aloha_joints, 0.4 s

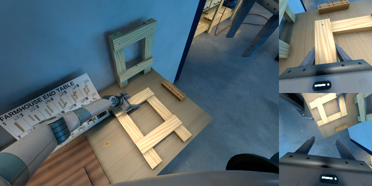R joints 112 69 -86 117 -71 108 -36, 466 -404 627, 0 1 -100, 100 -5 0, 94. L joints 42 11 -79 52 83 -22 137, 664 -68 27, 32 -63 -71, -89 -45 0, 77. Torso joints 904. Base. Head -9 54. Camera 128 -14 899, 57 -9 -82, -16 -99 0
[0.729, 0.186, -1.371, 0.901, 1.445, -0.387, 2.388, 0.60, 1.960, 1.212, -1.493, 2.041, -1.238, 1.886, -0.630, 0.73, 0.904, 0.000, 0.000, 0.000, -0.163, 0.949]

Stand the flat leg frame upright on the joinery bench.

[0.725, 0.291, -1.284, 1.252, 0.764, -0.522, 2.927, 0.52, 1.962, 1.213, -1.492, 2.044, -1.235, 1.887, -0.628, 0.73, 0.904, 0.000, 0.000, 0.000, -0.163, 0.949]
